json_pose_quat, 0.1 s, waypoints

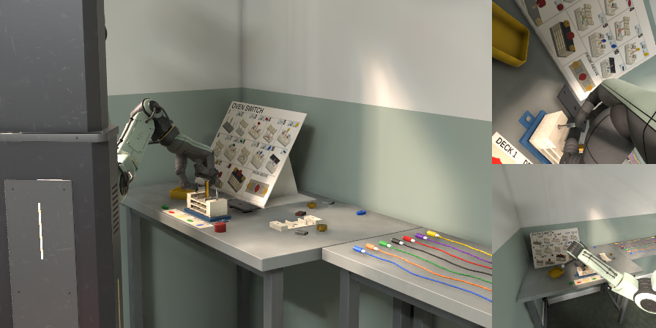R 556 -208 66, -31 -26 -91, 60 -80 2, 12, tips 23 34 129, 23 76 131, 8 54 76, -14 52 68. Base. Camera -1562 -491 545, 98 7 -19, 7 -100 0
{"arm": {"position": [0.556, -0.208, 0.066], "rotation": [0.075, 0.929, 0.306, -0.192], "gripper": 0.012, "thumb": [0.023, 0.034, 0.129], "index": [0.023, 0.076, 0.131], "middle": [0.008, 0.054, 0.076], "ring": [-0.014, 0.052, 0.068]}, "base": [0.000, 0.000, 0.000]}

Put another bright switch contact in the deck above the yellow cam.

{"arm": {"position": [0.556, -0.206, 0.060], "rotation": [0.083, 0.932, 0.296, -0.191], "gripper": 0.000, "thumb": [0.022, 0.037, 0.127], "index": [0.024, 0.071, 0.129]}, "base": [0.000, 0.000, 0.001]}
